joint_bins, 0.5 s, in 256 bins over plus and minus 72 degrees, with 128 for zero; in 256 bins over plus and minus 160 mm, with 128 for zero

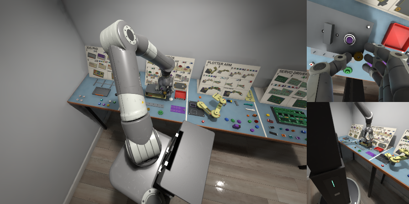R joints 43 45 -44 110 31 49 27, 156 -504 115, -3 -2 -100, -88 -47 4, 30, tips 0 -27 175, 30 24 177, 0 26 178, -30 24 178. Torso joints 867. Base. Head -64 56. Camera -29 92 874, 25 -50 -83, -90 -44 0

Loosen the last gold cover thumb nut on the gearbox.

115 144 106 125 143 150 202 50 128 128 128 128 128 128 128 128 128 128 129 128 128 128 128 128 128 128
